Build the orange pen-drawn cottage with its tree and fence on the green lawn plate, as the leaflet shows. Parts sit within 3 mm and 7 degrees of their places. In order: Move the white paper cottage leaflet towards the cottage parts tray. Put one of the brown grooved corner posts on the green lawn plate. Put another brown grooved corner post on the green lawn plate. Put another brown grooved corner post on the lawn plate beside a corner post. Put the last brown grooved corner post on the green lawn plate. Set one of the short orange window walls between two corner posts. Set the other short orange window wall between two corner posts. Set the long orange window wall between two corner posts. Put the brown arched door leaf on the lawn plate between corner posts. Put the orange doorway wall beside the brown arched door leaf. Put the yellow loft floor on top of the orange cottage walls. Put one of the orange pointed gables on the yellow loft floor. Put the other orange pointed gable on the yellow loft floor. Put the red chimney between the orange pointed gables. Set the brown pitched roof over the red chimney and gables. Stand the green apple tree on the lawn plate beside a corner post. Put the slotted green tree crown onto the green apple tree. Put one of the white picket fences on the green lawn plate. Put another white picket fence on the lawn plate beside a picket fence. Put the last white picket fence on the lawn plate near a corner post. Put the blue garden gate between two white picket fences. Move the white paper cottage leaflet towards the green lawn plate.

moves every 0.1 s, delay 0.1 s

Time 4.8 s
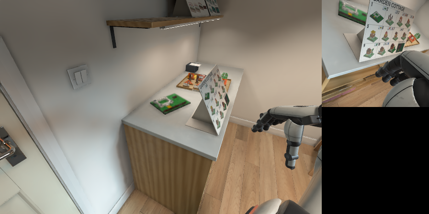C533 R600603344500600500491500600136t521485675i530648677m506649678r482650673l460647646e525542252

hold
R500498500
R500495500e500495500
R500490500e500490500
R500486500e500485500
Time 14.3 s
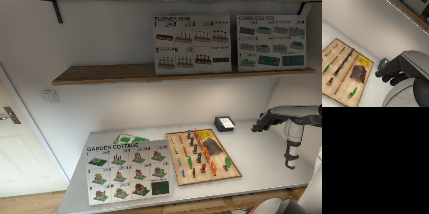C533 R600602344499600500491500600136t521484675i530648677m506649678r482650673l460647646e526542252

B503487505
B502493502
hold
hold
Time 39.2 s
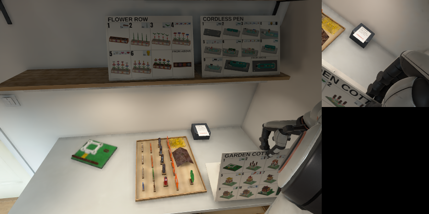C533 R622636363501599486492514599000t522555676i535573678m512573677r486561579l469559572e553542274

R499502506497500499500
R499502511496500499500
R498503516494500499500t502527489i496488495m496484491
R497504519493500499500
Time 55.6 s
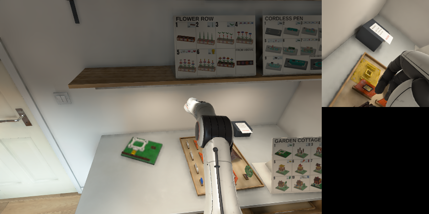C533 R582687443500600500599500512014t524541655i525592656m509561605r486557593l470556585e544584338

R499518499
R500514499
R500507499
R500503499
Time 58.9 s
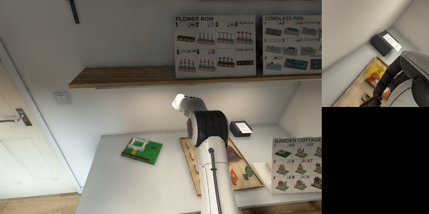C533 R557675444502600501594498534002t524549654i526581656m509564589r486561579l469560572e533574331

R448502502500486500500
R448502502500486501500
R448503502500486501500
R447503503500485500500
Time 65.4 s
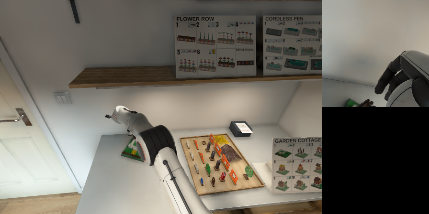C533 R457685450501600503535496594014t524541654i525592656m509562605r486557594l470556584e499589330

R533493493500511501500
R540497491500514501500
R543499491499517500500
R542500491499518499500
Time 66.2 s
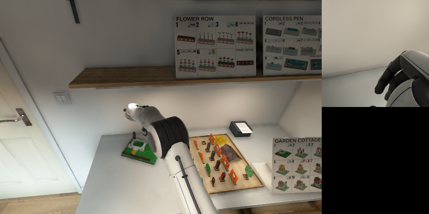C533 R491682443500600503575498566014t524541654i525592656m509562605r486557594l470555584e509579329

R538500492499518500500
R539501492498518500500
R540501492498518500500
R541501492499518500500
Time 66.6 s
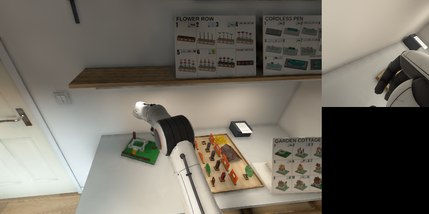C533 R507683440500600501590500543014t524541654i525592656m509562605r486557594l470555584e514579330

R543500491499518499500
R547500490499518499500
R550501490499517500500
R552501489499513500500
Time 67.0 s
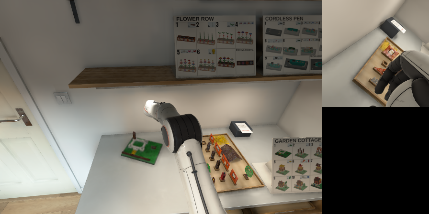C533 R527683436500600501598500518014t524541654i525592656m509562605r486557594l470555584e521579332

R551500489
R551499489499502499500
R551499489
R551500490
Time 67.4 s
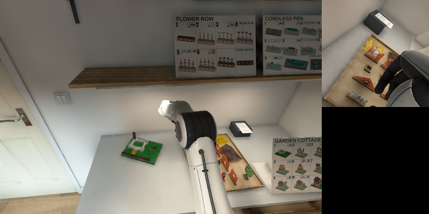C533 R547683432500600500599500512014t524541654i525592656m509562605r486557594l470555584e528575331

R551500489
R550500489
R547499490
R543499491
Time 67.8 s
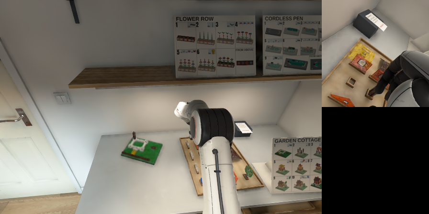C533 R572684427500600500599501512014t524541654i525592656m509562605r486557594l470555584e539570328

R534500492
R525499494
R515499496
R508499498
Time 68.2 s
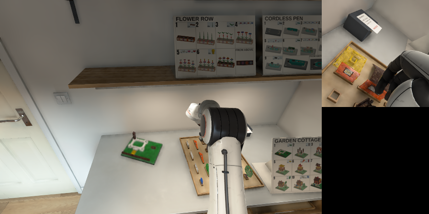C533 R583684425500600500599500512014t524541654i525592656m509562605r486557594l470555584e544568326

hold
hold
R500499499
hold
R500501499
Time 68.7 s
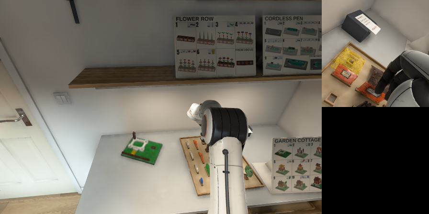C533 R584684425500600500599500512014t524541654i525592656m509562605r486557594l470555584e544568326

R500503499
R500508499
R500513499
R500517499
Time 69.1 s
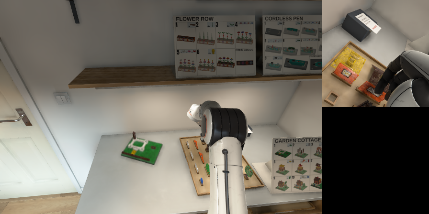C533 R584687425500600500599500512014t524541654i525592656m509562605r486557594l470555584e544570328

R500517499
R500515499
R500509500
R500505499
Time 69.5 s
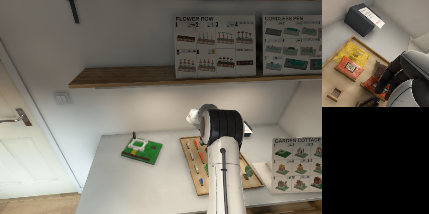C533 R584694425500600499599500512014t524541654i525592656m509562605r486557594l470555584e545573330

hold
hold
hold
Rt500505500i500495500
hold
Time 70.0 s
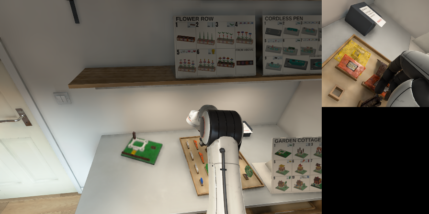C533 R584695425500600500599500512014t524541654i525592656m509562605r486557594l470555584e545573330

Ri500495500
Rt500502500i501495500
Rt500502500i501495500
Rt500502500i501495500
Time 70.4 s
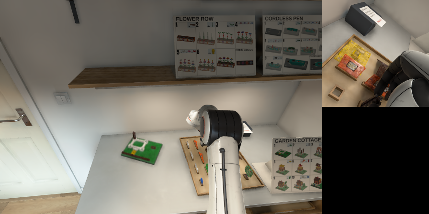C533 R584695425500600500599500512006t524546654i525585657m509562605r486557594l470555584e545573330

Rt500503500i500495500
Rt500499500i500499499
Rt500502499i500498498m500500499r500501498l500500499
Rt501505498i501495497m500499495r500500496l501501496
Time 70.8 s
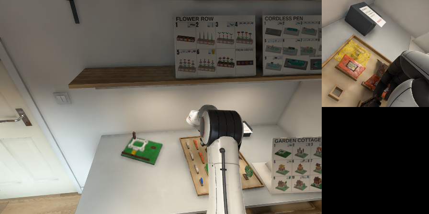C533 R584695425500600500599500512003t524547655i526582657m509562605r486557594l470555584e545573330

Rt501507497i501494497r500500496
Rm500500495r500500496l501501496
Rt501507498i501493498m500500495r500500496l501501497
Rr500501496l501501497
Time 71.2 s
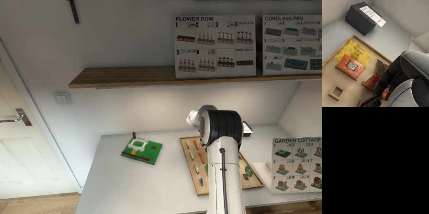C533 R584695425500600500599500512001t525549654i526581656m509561599r486557589l470556579e545573330

R500497499i501493497m500500496r500501496l500501497
R500492499m500500496r500501496l500501497
R499485499
R496477500m500501496r500501496l500501497
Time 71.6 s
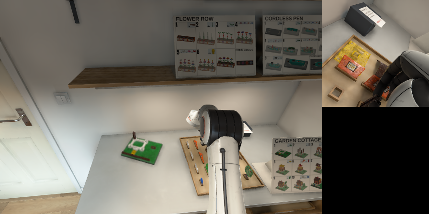C533 R584694425500600500599500512001t525549654i526581657m509561594r486558584l470558576e545572330

R488472501
R478472503
R466478505500497500500m500502498r499502498l500501499
R454484507500492500500
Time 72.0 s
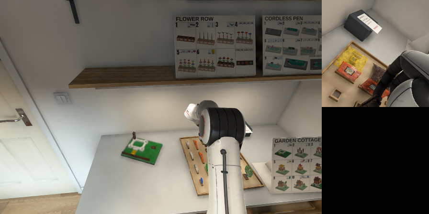C533 R577682426500600500599500512002t525549654i526581657m509562590r486559581l469559573e540567326

R449490508500489500500
R447493509500486500500
R447494508500484500500
R447494507500482500500
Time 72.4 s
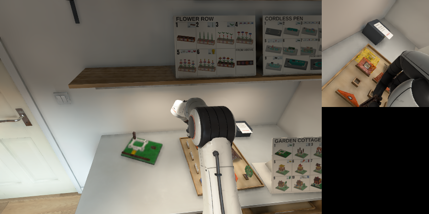C533 R554678430501600500595499530003t525549654i526581657m509564589r486560579l469560572e532566323

R450494507501481500500
R449494508501481501500
R450494508500481501500
R453494507500481500500
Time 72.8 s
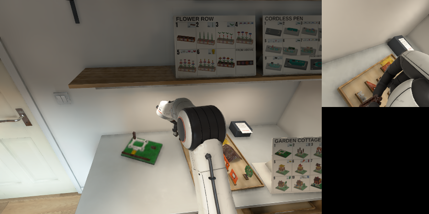C533 R532676434502600501583498555003t525549654i526581657m509564589r486560579l469560572e525564321

R451494507501481500500
R451494507501482501500
R449494508501481501500
R449494508501481501500
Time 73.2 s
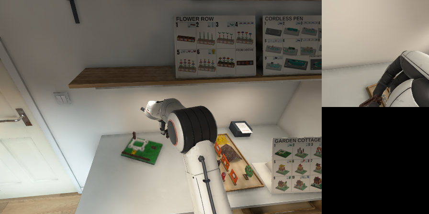C533 R513674437503600501567497575003t525549654i526581657m509564589r486560579l469560572e521564320

R450494508501483501500
R451493508501484501500
R455494507501487501500
R464495505500490501500
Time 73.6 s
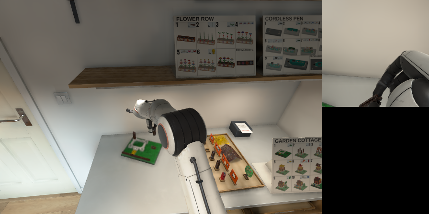C533 R487671441503600503542496591003t525549654i526581657m509564589r486560579l469560572e514567320

R475496504500494501500
R485497503501496501500
R492499501
hold
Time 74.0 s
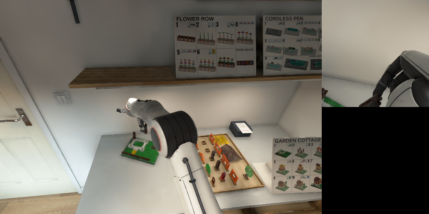C533 R477670443503600503534497594003t525549654i526581657m509564589r486560579l469560572e511569321

hold
R502498499500500501500
hold
hold
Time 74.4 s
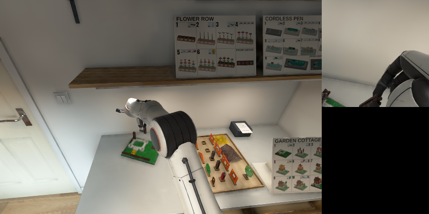C533 R476670443502600503534497594003t525549654i526581657m509564589r486560579l469560572e511569321

hold
hold
R502499500
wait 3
R501503499
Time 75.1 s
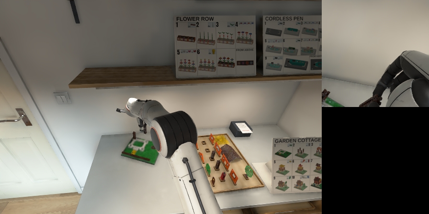C533 R477670443502600503534497594003t525549654i526581657m509564589r486560579l469560572e511569321

R501508499
R500518498499499501500
R500525498
R501529499t500507497r500501500
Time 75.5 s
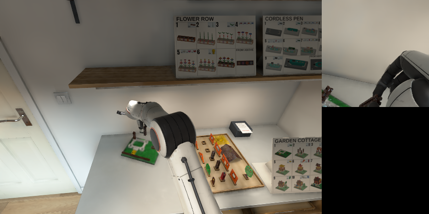C533 R476676443501600502533498594003t525549654i526581657m509564589r486560579l469560572e511571322

R501526499
R501520499
R501512499
hold
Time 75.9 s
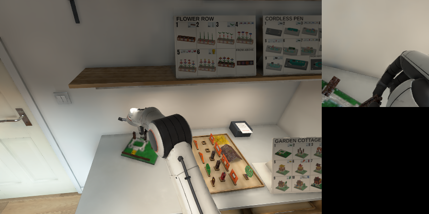C533 R476687443501600502533498594002t524549654i526581657m509564589r486561580l469560572e509575326

hold
R501498499
hold
hold
R501499499
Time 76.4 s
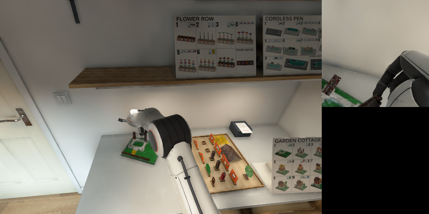C533 R476688443501600502533498594002t524549654i526581657m509564589r486561580l469560572e509575326

R500500499
R500501499
R501501500
R502501500
R503501500
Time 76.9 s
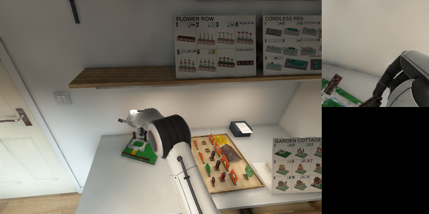C533 R476689443501600502533498594002t524549654i526581657m509564589r486561580l469560572e509576326

R502501500
R502501500
R502501500
R502502500
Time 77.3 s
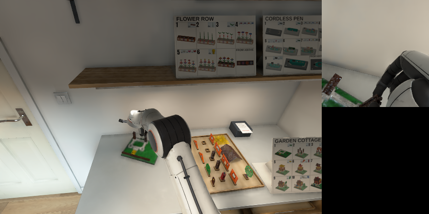C533 R477690443501600502533498594002t524549654i526581657m509564589r486561580l469560572e509577327

R501503499
R501503498
R500503498
R500504499
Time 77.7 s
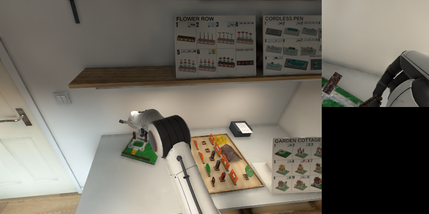C533 R477691443501600502533498594002t524549654i526581657m509564589r486561580l469560572e509577327

R500504499
R501504499
hold
hold
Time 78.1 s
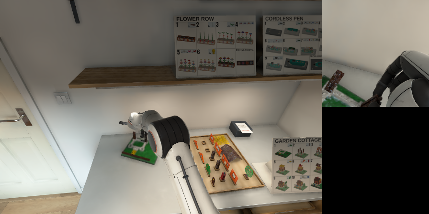C533 R477693443501600502533498594003t524549654i526581657m509564589r486561580l469560572e509578328

hold
Rt501505498i501495498
Rt500502499i500498499
Rt500499500i500501500
Rt500499500i500501500
Rt500498500i500502500
Rt500498500i500502500
Rt500494501i499507500m500499503r500499502l500499502
Rt500493500i499509499m500499508r500498506l500500504
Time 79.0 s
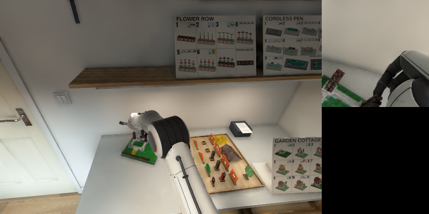C533 R477694443501600502533498594008t524545654i525585657m509564589r486560580l469560573e509578328

Rt500496500i499507500m500499508r500498505l500498505
Rm499500509r500498509l501497508
Rm499499508
R501495499m500499507r500499506l501500502
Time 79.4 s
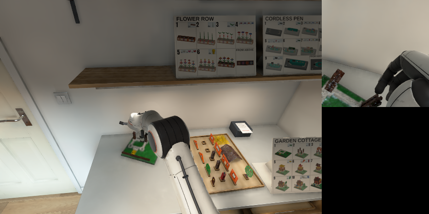C533 R477694443501600502533498594015t524541654i524592657m509562601r486557590l469556581e509578328

R501489499m500500503r500500503l501500502
R501481499m500500502r500500502
R502476499l501499503
R509478497499497500500r500500501
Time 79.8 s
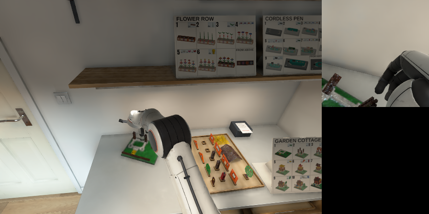C533 R477687443501600502533498594015t524541654i524592657m509562605r486557593l470556583e510575326

R518484495498493500500
R528491492497490500500
R533495490496487501500
R535498489495485501500
